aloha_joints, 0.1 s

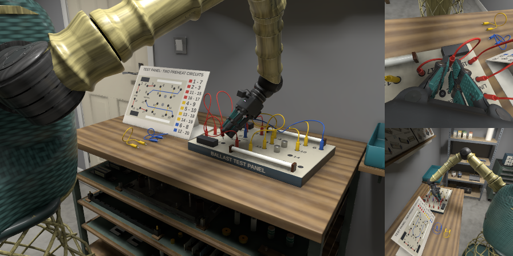R joints 123 21 18 89 -5 -76 34, 686 -196 85, -61 34 -72, 48 88 0, 11. Torso joints 638. Base. Camera -119 -817 441, 67 67 -33, 70 -71 -2
[2.149, 0.361, 0.310, 1.561, -0.092, -1.320, 0.595, 0.10, 0.638, 0.000, 0.000, 0.000]

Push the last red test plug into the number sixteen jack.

[2.151, 0.355, 0.306, 1.566, -0.102, -1.303, 0.592, 0.00, 0.638, 0.000, 0.000, 0.000]
